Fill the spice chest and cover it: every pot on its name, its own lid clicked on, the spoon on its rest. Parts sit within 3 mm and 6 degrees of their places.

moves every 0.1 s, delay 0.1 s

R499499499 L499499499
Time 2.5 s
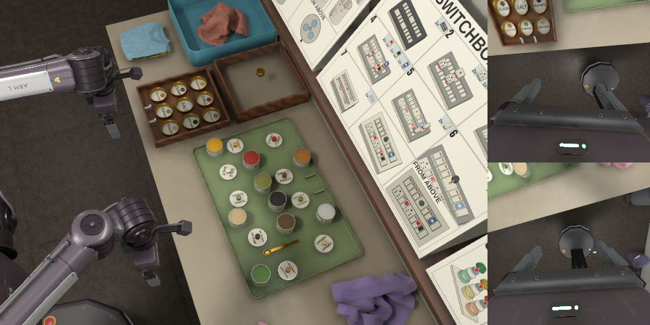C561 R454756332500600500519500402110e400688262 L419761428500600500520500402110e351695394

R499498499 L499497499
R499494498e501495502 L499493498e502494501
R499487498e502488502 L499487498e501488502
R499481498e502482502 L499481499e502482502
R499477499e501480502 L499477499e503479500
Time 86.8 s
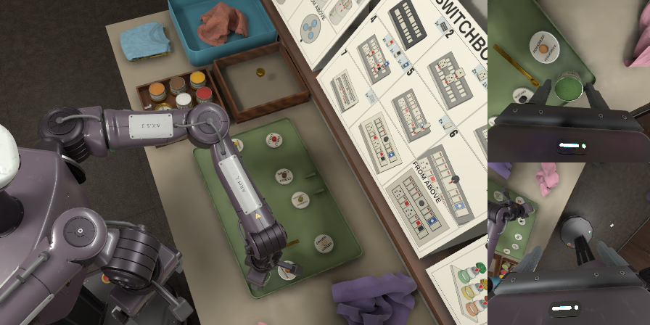C561 R465712300500600500442500419110e407645245 L518824341500600500459500409068e483722397

L499499500500500500460
L499499500500500500460
hold
L498499500500500500460
L498499500500500499490
L498497501500500499490
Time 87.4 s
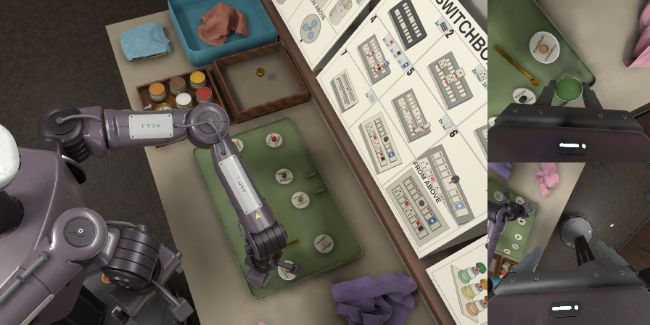C561 R465712300500600500442500419110e407645245 L518824341500600500459500409051e483722397

L495488508500500500490
L490479518
L482476530
L476478540e487484543
L474481545e482485545
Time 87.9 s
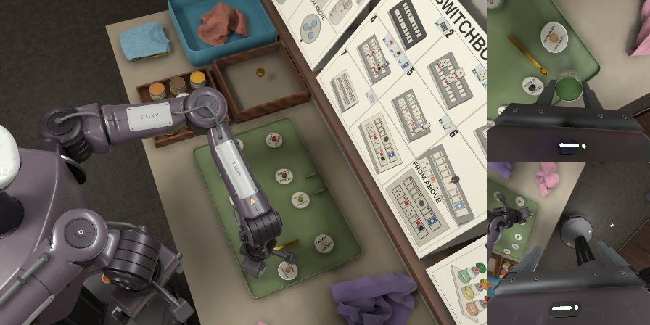C561 R466712300500600500442500419110e407645245 L515818346501600500459500409051e480718407

L473484546e477489545
L474487546
L473490546
L473490546
L473491546
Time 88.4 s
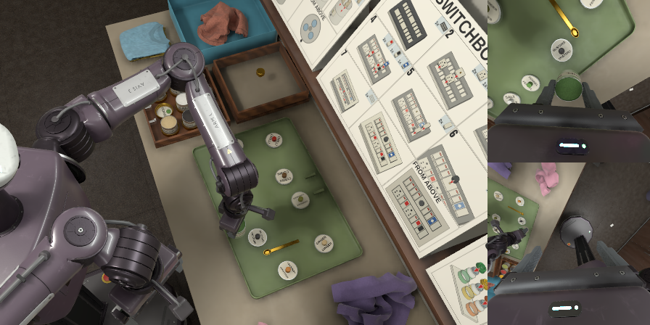C561 R465712300500600500442500419110e407645245 L501810371501600500459500409051e466712433

L473492546
L472493546
L472494546
L473495546
L473496546
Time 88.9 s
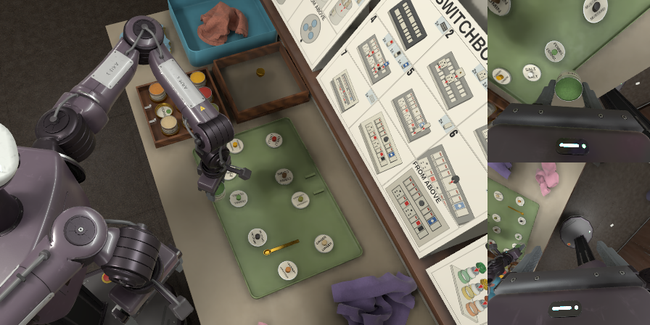C561 R465712301500600500442500419110e407645245 L484805400500600500459500409051e440713453

L473496546
L473496546
L472497546
L473498546
L473498546e457491497
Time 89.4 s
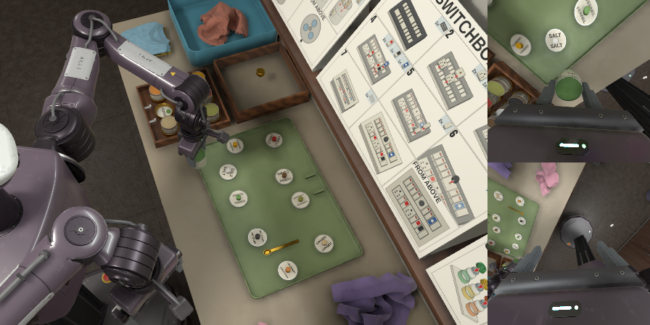C561 R465712301500600500442500419110e407645245 L470804426500600500459500409051e407716459

Re502500501 L473498546e463480494
L473499546e468473493
L473499546e475473492
Re499500503 L473500546e479480492
L473503547
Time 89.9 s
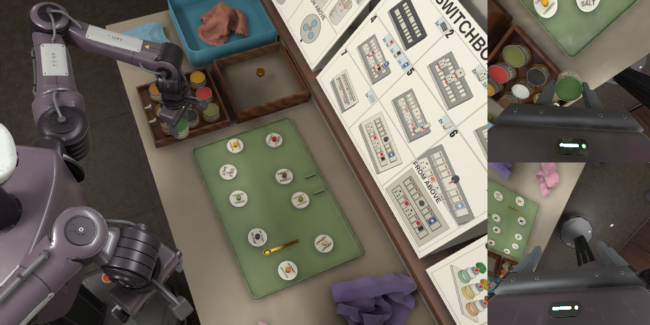C561 R465712301500600500442500419110e408644245 L455803452500600500459500409051e387706456

L473505546
L474510544
L475516541
L482523528
L491526514e507509504
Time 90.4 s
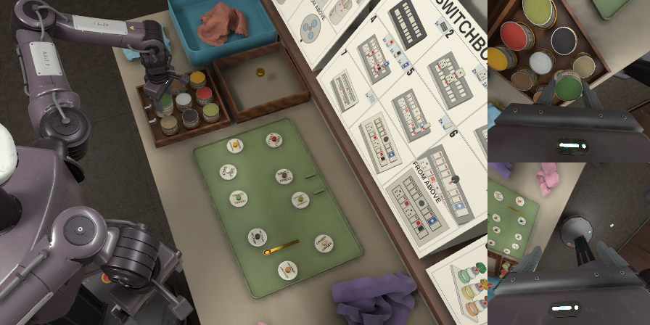C561 R465712301500600500442500419110e407645245 L442808475500600500459500409051e381702453

L496517505
hold
hold
hold
hold
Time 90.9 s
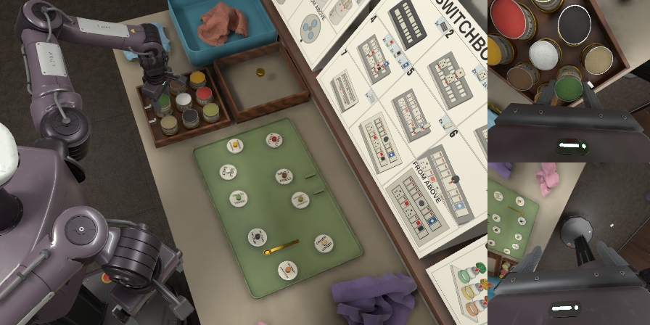C561 R465712301500600500442500419110e407645245 L439816481500600500459500409051e383704454

hold
L500507499
L500514499
L499514499
L499511499
